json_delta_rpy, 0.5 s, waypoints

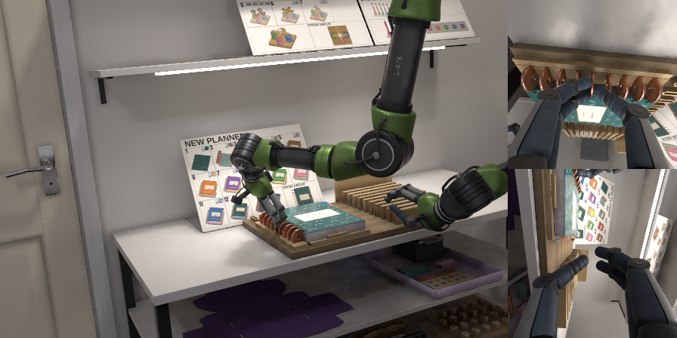R 268 139 902, 99 16 1, -4 18 98, 9, tips 0 -14 145, 12 12 147, -12 12 146. L 491 354 850, -4 -41 -91, 100 -5 -2, 4, tips 0 11 145, 12 -10 147, -12 -10 146. Base. Camera -792 1001 1295, 89 -41 -21, -43 -90 -8

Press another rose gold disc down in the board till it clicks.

{"right": {"position": {"x": -0.1, "y": 0.0, "z": 0.0}, "grip": 0.08, "thumb": {"thumb_x": 0.0, "thumb_y": 0.1, "thumb_z": -0.1}, "index": {"index_x": 0.0, "index_y": -0.1, "index_z": 0.0}, "middle": {"middle_x": 0.0, "middle_y": -0.4, "middle_z": 0.1}}, "left": {"position": {"x": 0.1, "y": -1.1, "z": -2.2}, "grip": 0.00, "thumb": {"thumb_x": 0.0, "thumb_y": -4.2, "thumb_z": 0.1}, "index": {"index_x": 0.0, "index_y": 5.0, "index_z": 0.0}, "middle": {"middle_x": 0.0, "middle_y": 4.3, "middle_z": 0.1}}, "base": {"forward": 0.0, "left": 0.1, "turn_left": 0.0}}
